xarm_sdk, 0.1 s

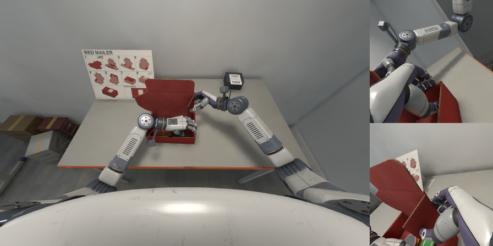R 546 -29 942, -12 86 -50, 99 14 0, 50, tips 15 12 124, 21 77 126, 4 77 126, -13 78 121, -28 80 109. L 427 -25 858, 3 -56 -83, -8 82 -56, 36, tips 15 -21 124, 21 -72 125, 4 -73 125, -12 -73 122, -28 -75 109. Base. Head 0 56. Camera 119 1 1406, 56 0 -83, 0 -100 0
right.set_servo_cartesian([545.9, -29.0, 942.4, 179.5, -60.2, 98.4])
right.set_gripper_position(443)
right.move_thumb(15.2, 11.8, 124.4)
right.move_index(20.7, 76.8, 125.8)
right.move_middle(4.5, 76.8, 125.5)
right.move_ring(-12.6, 77.7, 121.2)
right.move_little(-27.8, 79.6, 108.7)
left.set_servo_cartesian([426.9, -24.9, 858.4, -145.8, -1.0, -175.0])
left.set_gripper_position(321)
left.move_thumb(14.9, -21.3, 124.2)
left.move_index(21.2, -72.5, 125.4)
left.move_middle(4.0, -72.8, 125.0)
left.move_ring(-12.5, -73.0, 122.0)
left.move_little(-27.5, -74.8, 109.5)
base.move(0.0, 0.0, 0.0)
head.move(0.0, 55.9)

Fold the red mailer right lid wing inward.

right.set_servo_cartesian([547.8, -29.5, 941.4, 179.6, -60.3, 98.1])
right.set_gripper_position(426)
right.move_thumb(17.2, 14.3, 124.4)
right.move_index(20.6, 77.0, 125.8)
right.move_middle(4.5, 76.9, 125.5)
right.move_ring(-12.6, 77.9, 121.3)
right.move_little(-27.8, 79.7, 108.7)
left.set_servo_cartesian([426.6, -26.7, 845.4, -147.7, -2.1, -175.2])
left.set_gripper_position(304)
left.move_thumb(14.8, -21.1, 124.3)
left.move_index(21.2, -72.7, 125.3)
left.move_middle(3.3, -68.8, 127.0)
left.move_little(-27.6, -74.6, 109.5)
head.move(-0.1, 55.9)
